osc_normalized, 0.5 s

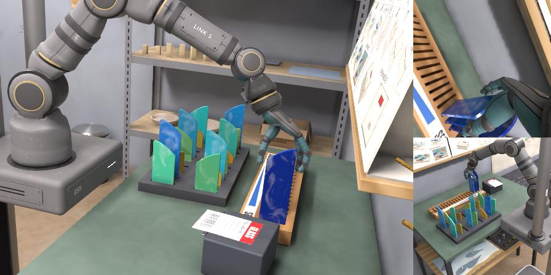R 593 66 149, -4 -26 -96, 99 15 -8, 71, tips 12 -2 105, 18 80 106, 3 84 105. Base. Camera 652 -805 498, -23 91 -34, 96 27 8

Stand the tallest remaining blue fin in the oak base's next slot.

[-0.127, 0.222, 0.116, 0.019, -0.001, 0.309, -0.84, 0.000, 0.000, 0.000, 0.000, 0.006, -0.001, 0.000, -0.007, 0.000, 0.000, 0.000, 0.000]
